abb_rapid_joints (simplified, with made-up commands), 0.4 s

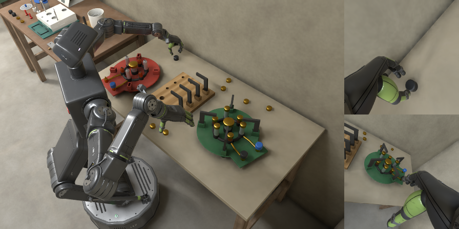R joints 62 108 -23 133 -76 82 -145, 298 -360 1154, 1 0 -100, 100 -1 0, 96, tips 15 -12 123, 21 106 124, 4 106 125, -13 107 122, -28 104 102. L joints 82 54 -95 70 71 -43 30, 628 390 879, 1 0 -100, -100 -6 -1, 38, tips 15 -20 124, 23 -73 126, 7 -74 125, -10 -40 66, -22 -39 59. Torso joints 409. Base. Camera 36 -1053 2082, 22 61 -76, 91 -41 -6
T_ROB_R: MoveAbsJ [62.2,107.8,-22.7,132.9,-76.0,81.6,-144.7], v10, fine, tool0;
T_ROB_R: g_MoveTo 96.0;
T_ROB_R: Set_thumb [14.9,-12.0,123.1];
T_ROB_R: Set_index [21.1,105.7,124.2];
T_ROB_R: Set_middle [4.0,106.3,125.3];
T_ROB_R: Set_ring [-12.5,106.7,121.6];
T_ROB_R: Set_little [-28.1,104.4,102.2];
T_ROB_L: MoveAbsJ [81.6,53.8,-95.1,70.4,71.2,-42.7,29.8], v10, fine, tool0;
T_ROB_L: g_MoveTo 38.4;
T_ROB_L: Set_thumb [14.5,-20.2,124.5];
T_ROB_L: Set_index [23.3,-73.4,125.8];
T_ROB_L: Set_middle [6.5,-73.8,125.4];
T_ROB_L: Set_ring [-9.9,-40.3,65.8];
T_ROB_L: Set_little [-21.7,-39.3,59.4];
Set_torso [409.4];
Set_base [0.0,0.0,0.0];

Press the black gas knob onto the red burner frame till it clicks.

T_ROB_L: MoveAbsJ [80.5,53.6,-95.2,70.2,70.5,-41.7,30.2], v30, fine, tool0;
T_ROB_L: g_MoveTo 38.6;
T_ROB_L: Set_thumb [14.6,-19.9,124.5];
T_ROB_L: Set_index [23.3,-73.6,125.8];
T_ROB_L: Set_middle [6.5,-73.9,125.4];
T_ROB_L: Set_ring [-9.9,-40.3,65.9];
T_ROB_L: Set_little [-21.5,-39.3,59.4];
Set_base [0.1,-0.2,0.0];
